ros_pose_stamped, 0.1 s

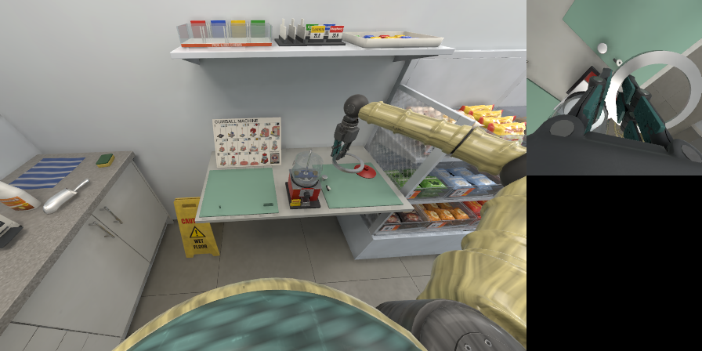R 706 -537 247, 0 0 -100, -95 -33 0, 19. Base. Head -14 44. Camera 131 -22 761, 70 -17 -70, -24 -97 0
pose: {position: {x: 0.7061, y: -0.5372, z: 0.2467}, orientation: {x: 0.814, y: -0.580, z: 0.002, w: 0.000}}
gripper: {position: 0.0189}
base: {forward: 0.0000, left: 0.0000, turn_left: 0.000}
head: {pan: -0.242, tilt: 0.768}

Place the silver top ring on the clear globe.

pose: {position: {x: 0.7196, y: -0.4929, z: 0.2911}, orientation: {x: 0.815, y: -0.580, z: 0.000, w: 0.001}}
gripper: {position: 0.0093}
